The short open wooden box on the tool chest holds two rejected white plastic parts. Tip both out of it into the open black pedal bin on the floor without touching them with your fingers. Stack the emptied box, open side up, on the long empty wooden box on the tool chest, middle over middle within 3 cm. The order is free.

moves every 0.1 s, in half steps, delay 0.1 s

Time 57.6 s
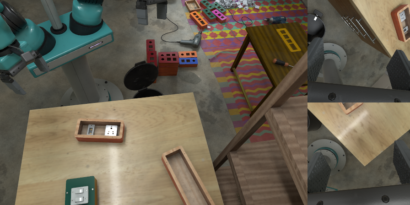C559 R408641350528593476461488409094 L499634416506589454437468430094

hold
R506508501496500498500
R516522499493500496500
R528540498488500492500
R538554496481502488500
R545568495479500483500
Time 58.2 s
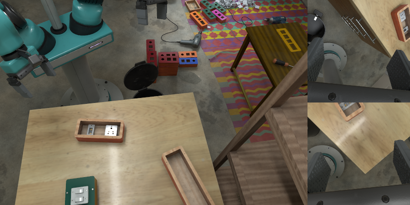C559 R414649350533589467459482411094 L499634416506589454437468430094

R553578493478496478500
R549578491481492475500
R543566494486488475500
R532554494491488478500
R525536495497490483500
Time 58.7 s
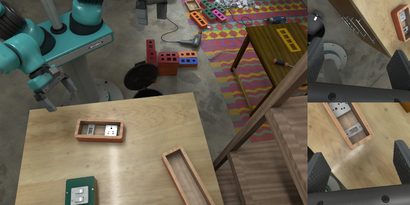C559 R426667348553574459462477410094 L499634416506589454437468430094

R513522495499492488500
R510514498499492493500
R511516496499492493500
R510516494500494491500
R510514494500494491500
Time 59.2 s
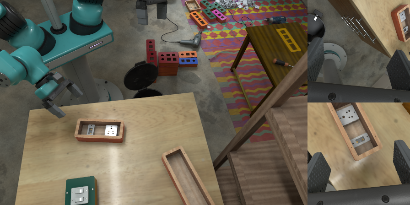C559 R429672347562569462466480408094 L499634416506589454437468430094

R511514492500492491500
R515520487504486488500
R519522485507480486500
R523522480512476486500
R522522478513472487500
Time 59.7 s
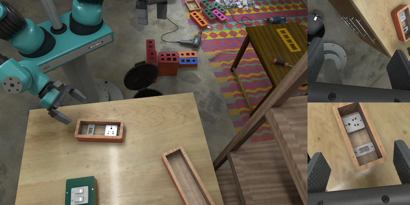C559 R434677344575562475478488403094 L499634416506589454437468430094

R520516478512474488500
R514510480512478493500
R511506483511482496500
R507504490507488499500
R505502494503492499500
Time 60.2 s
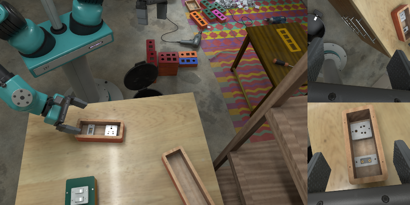C559 R437680340581558497497500400094 L499634416506589454437468430094

hold
R500500500500500500500
hold
R500500500
R506506496
R516518495
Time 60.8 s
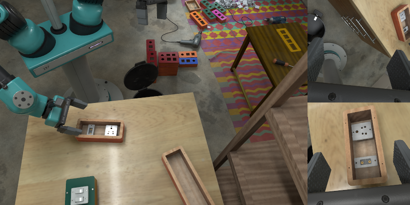C559 R437681339581558499499500400094 L499634416506589454437468430094

R517540497
R512562499
R503568499
R501560498
R500548500
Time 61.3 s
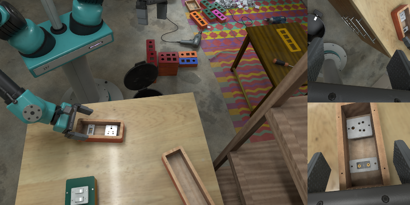C559 R440694339581558499498500400094 L499634416506589454437468430094

R500540500
R498524499
R500510500
hold
R500500500500500500469
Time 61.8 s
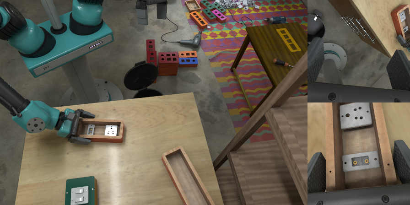C559 R440701339582558499498500400094 L499634416506589454437468430094

hold
R500500500
hold
hold
R500490500
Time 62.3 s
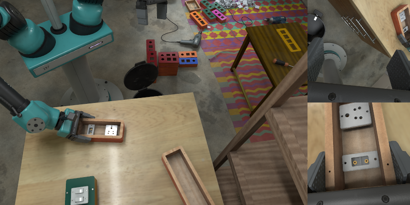C559 R440701339582558499498500400079 L499634416506589454437468430094

R500476500
R500458500
R497442501
R493434501
R489438499
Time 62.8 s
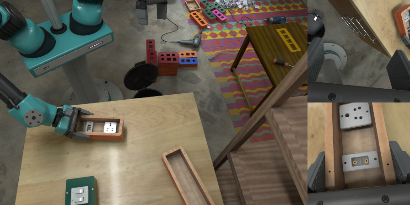C559 R440691339581558499498500400079 L499634416506589454437468430094

R487450500
R484466501
R488482501
hold
hold
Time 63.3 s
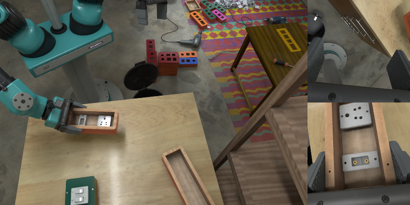C559 R437681339581558499499500400079 L499634416506589454437468430094

R501500503
R508498515500496500500
R516498535500492500500
R525498557500486500500
R533498574500482500500
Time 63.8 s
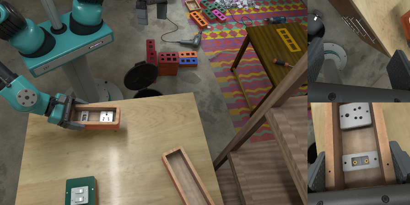C559 R440681346581558503504500400079 L499634416506589454437468430094

R541500589500478500500
R542502596499476502500
R541504603497474501500
R541508603497474501500
R543516604499474502500
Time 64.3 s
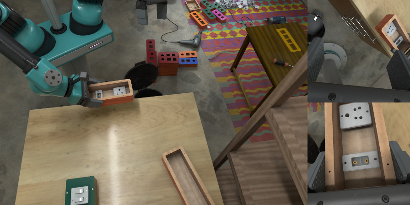C559 R450682370578560519524498403079 L499634416506589454437468430094

R542524601498472504500
R540536596498472504500
R538544590496472504500
R539554584496472504500
R539564579496472504500
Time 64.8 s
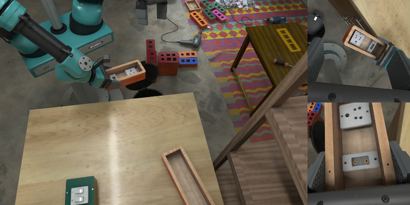C559 R461691396568564536549497413079 L499634416506589454437468430094

R535574569495474506500
R534580562492476507500
R532584556490476506500
R532590552488474505500
R532594543487476505500
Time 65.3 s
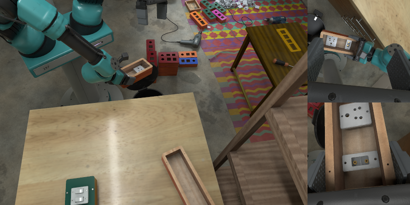C559 R471715415552571547571495429079 L499634416506589454437468430094

R531596537485476504500
R529598532481476502500
R530598526479476501500
R528602520477476502500
R526602515475478501500
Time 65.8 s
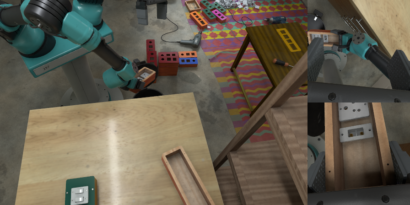C559 R479740423540580545584487447079 L499634416506589454437468430094

R523602512471478499500
R521598506470478497500
R519592503469480496500
R517588502469480496500
R518578500470480492500
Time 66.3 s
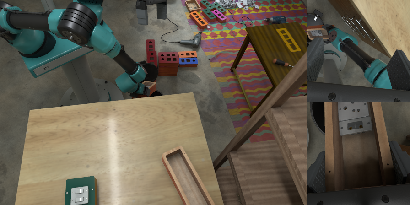C559 R485770426533590528593473474079 L499634416506589454437468430094

R517572497470482489500
R515564496468482489500
R514560498470482488500
R516552499471482486500
R515544501473480482500
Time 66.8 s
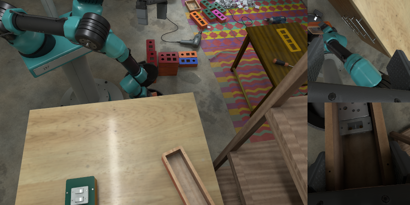C559 R489788425540591509592460501079 L499634416506589454437468430094

R515538505474480480500
R513536504474480480500
R513530506474480480500
R509524509477480480500
R506518510478480478500
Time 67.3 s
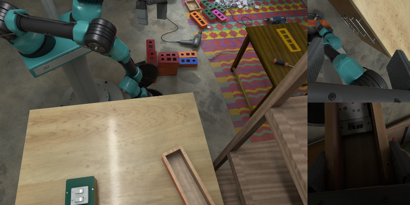C559 R492798427553584498582449526079 L499634416506589454437468430094

R504516511478480478500
R503512513478480478500
R502508514478478478500
R499506515479478479500
R496506516480480477500
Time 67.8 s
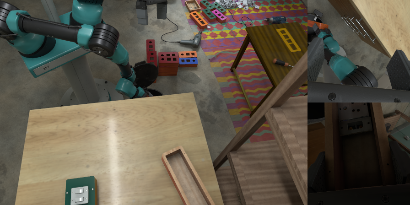C559 R493801430571571494562442553079 L499634416506589454437468430094

R495504515480480477500
R495504515480480477500
R492504516479480474500
R489504517479480474500
R488504516478482476500
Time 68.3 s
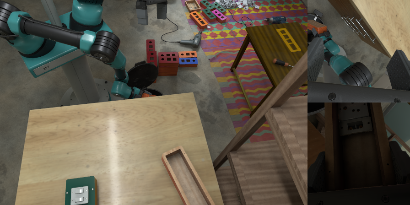C559 R492803435585552497537443574079 L499634416506589454437468430094

R488506514478482476500
R485508517479482474500
R483506516479484474500
R481504515478484476500
R479502516478486473500
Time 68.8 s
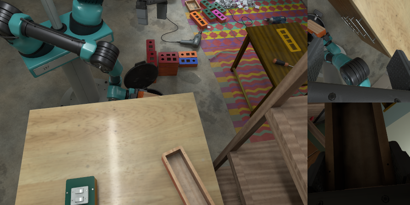C559 R487804440596529505509456589079 L499634416506589454437468430094

R477498515478488473500
R475496514478488473500
R476494513481490475500
R479494512486492479500
R485494508487494485500
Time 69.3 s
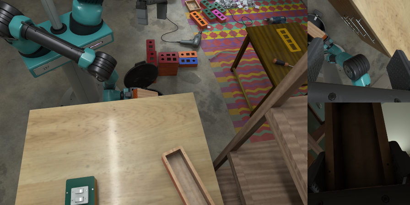C559 R481803444599507511491474596079 L499634416506589454437468430094

R488494505492496489500
R495496502496500494500
hold
R500500500
hold
R502498501500498500500
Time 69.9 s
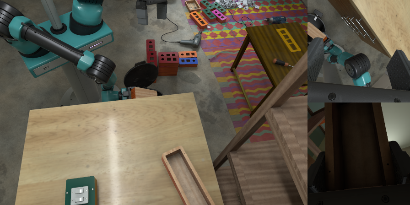C559 R480802444599503512489478597079 L499634416506589454437468430094

R516494499495496502500
R533486496490494506500
R555476493484490510500
R572468491479488512500
R582462492475486514500
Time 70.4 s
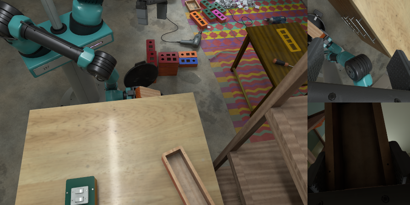C559 R491798443598511519483489598079 L499634416506589454437468430094

R589456491472484515500
R591450492471484517500
R589448491470484516500
R587446492470484516500
R582444492471484517500
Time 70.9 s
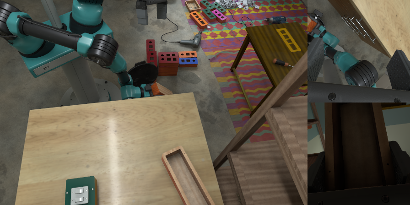C559 R515785440591532527467512594079 L499634416506589454437468430094

R580440491471486517500
R580438492469486518500
R575438492469488518500
R572434491468488515500
R565434490470488516500
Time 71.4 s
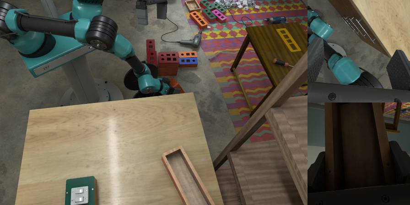C559 R534770438581553527454529584079 L499634416506589454437468430094

R563432491470488516500
R560430492468490515500
R555430492466490514500
R549430491468492515500
R546428487468492515500
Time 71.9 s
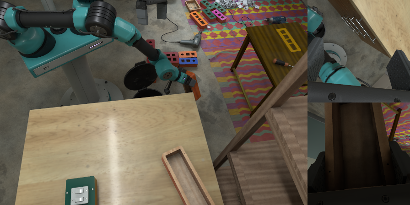C559 R552750435567573514439545565079 L499634416506589454437468430094

R545424486466492514500
R540426482465494512500
R537426480465494512500
R533426474465494512500
R528426469466494510500
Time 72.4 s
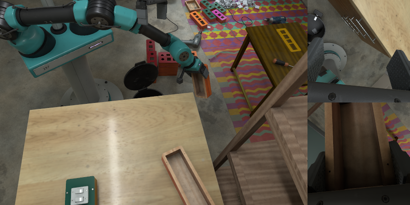C559 R562729430557582493428554544079 L499634416506589454437468430094

R525426463464494509500
R519426456463494511500
R515426452464496509500
R511428445462496508500
R508430439462494508500
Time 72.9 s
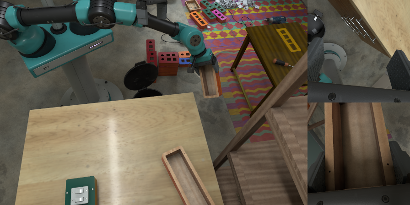C559 R567711419551581470422558524079 L499634416506589454437468430094

R503434430463494511500
R500438424464494509500
R495442415463494511500
R491446406465494512500
R486454402465492512500
